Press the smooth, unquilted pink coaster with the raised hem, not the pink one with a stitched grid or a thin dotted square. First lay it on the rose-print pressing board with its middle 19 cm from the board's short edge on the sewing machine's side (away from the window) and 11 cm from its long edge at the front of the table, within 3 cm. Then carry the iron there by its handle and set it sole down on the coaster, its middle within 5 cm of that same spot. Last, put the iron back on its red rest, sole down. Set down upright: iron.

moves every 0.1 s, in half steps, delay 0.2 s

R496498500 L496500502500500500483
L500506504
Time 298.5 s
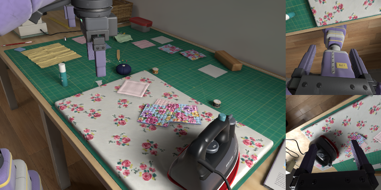C533 R479555353500600500463500593068e448523309 L452550410500600500537500407068e405514439

L506516510500498498500
R498500502 L514536520502498494500
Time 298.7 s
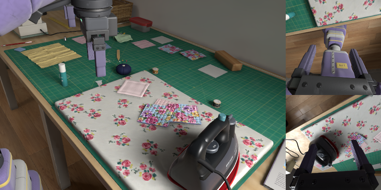C533 R479555353499600500463500593068e448523309 L452551410500600500537500407063e405514439

L524558532504496492500
L532572542504494490500
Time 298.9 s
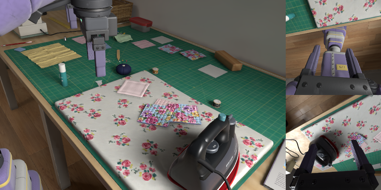C533 R479555353499600500463500593068e448523309 L454553412501600500538500408051e405515440

L538580546504494488500e516530522
L538584548506494488500
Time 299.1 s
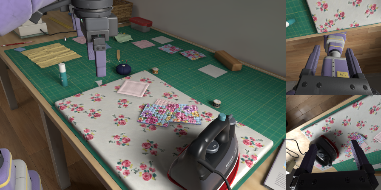C533 R479555353499600500463500593068e449523309 L457561416504600502540500408051e406517442

L538584548506494488500
L540584548506494486500
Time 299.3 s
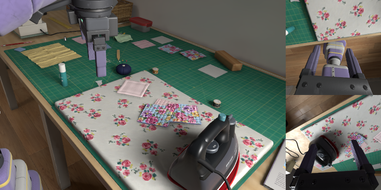C533 R480555354499600500463500593068e448523309 L462570421508600504542500409051e408520445

L540584548506494486500
L538584548506494488500
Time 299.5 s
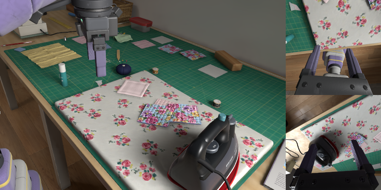C533 R479555354499600500463500593068e448523309 L467580426512599506544500410051e410524447

L538584548506494488500
L538582546504496490500e530560510
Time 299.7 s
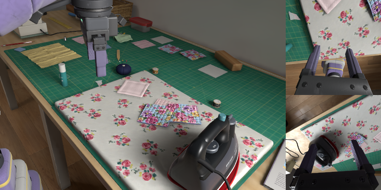C533 R479555354499600500463500593068e448523309 L471589431517598509546500411051e412529449

L534576542504498492500e530570510
L526560534502498494500e522558506
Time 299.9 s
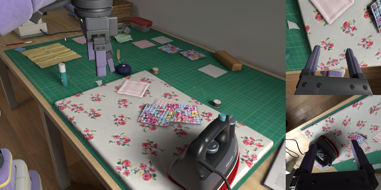C533 R479555354499600500463500593068e448523309 L476599437520597511547500412051e415534450

L516538522
L508518510
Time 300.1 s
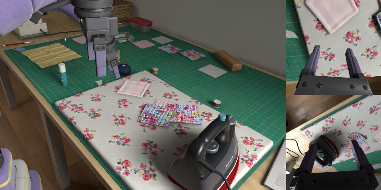C533 R479555354499600500463500593068e448523309 L480607441522597512548500412051e418541452

hold
hold
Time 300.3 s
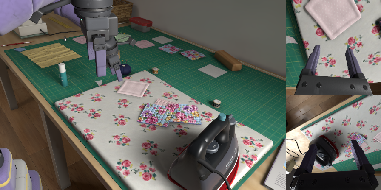C533 R479555354499600500463500593068e448523309 L481611443522597512548500412051e419545452

hold
hold
hold
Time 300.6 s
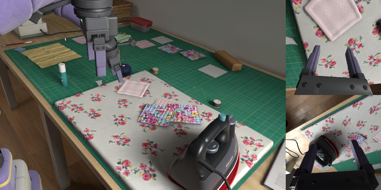C533 R479555354499600500463500593068e448523309 L482611443523597512548500412051e419546452

L494496500
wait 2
L498500500
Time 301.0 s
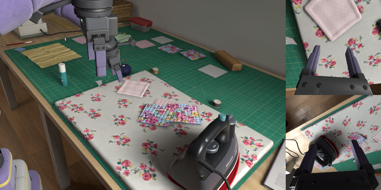C533 R479555354499600500463500593068e448523309 L481611443523597512548500412051e419546452

L504508504
L510518508500498500500
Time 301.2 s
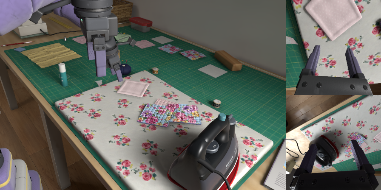C533 R479555354499600500463500593068e448523309 L481611443523597512548500412051e419545452

L522536514
L530550518
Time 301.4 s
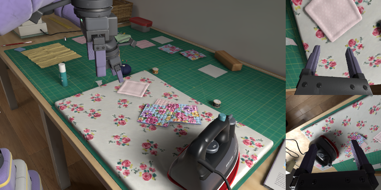C533 R479555354499600500463500593068e448523309 L482612444523597512549500413051e420546452

L526556516500498500500
L518554512
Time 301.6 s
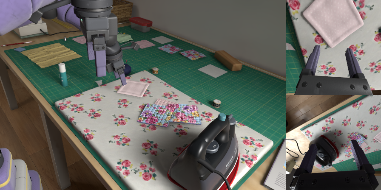C533 R479555354499600500463500593068e448523309 L486617446522597512549500413051e422550451

L508540506
L498524500502500498500
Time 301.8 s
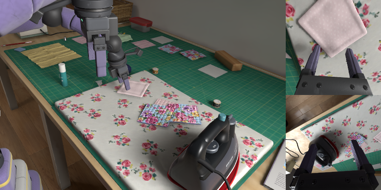C533 R480555354499600500463500593068e448523309 L489623447522597512550500413051e425555448

hold
L496508500500500500490
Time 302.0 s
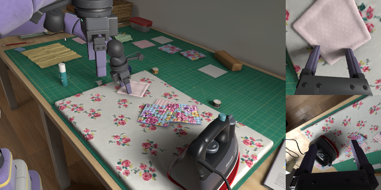C533 R479555354499600500463500593068e448523309 L490627448522597512550500413051e427559446

L496508500500500500490
L496508500500500500490
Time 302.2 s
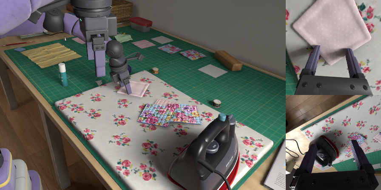C533 R479555353499600500463500593068e448523309 L490627448523596513550500413051e427559446

L494508500500500500490
L494508500500500500490
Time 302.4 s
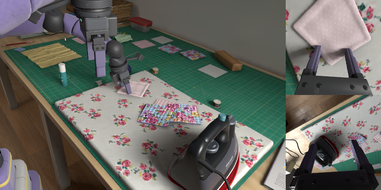C533 R479555353499600500463500593068e449523309 L490627448523596513550500413043e427560446

L494508500500500502490
L494508500498500502490
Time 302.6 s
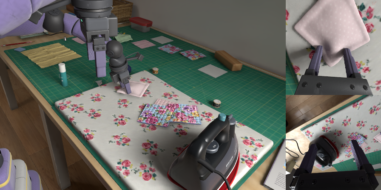C533 R479555353499600500463500593068e449523309 L490627448523596513550500413042e427559446

L496508500498500500490
L494508500500500500490
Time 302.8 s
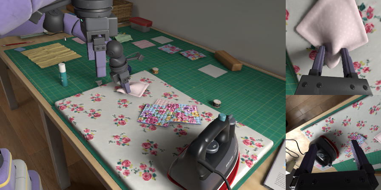C533 R479555353499600500463500593068e449523309 L490627448523597513550500413030e427559446

L494508500500500500490
L494508500500500500490
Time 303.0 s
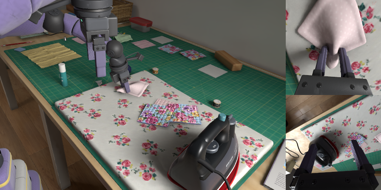C533 R479555353499600500463500593068e449523309 L490627448523596513550500414021e427560446

L496508500500500500492
L496508500500500502494
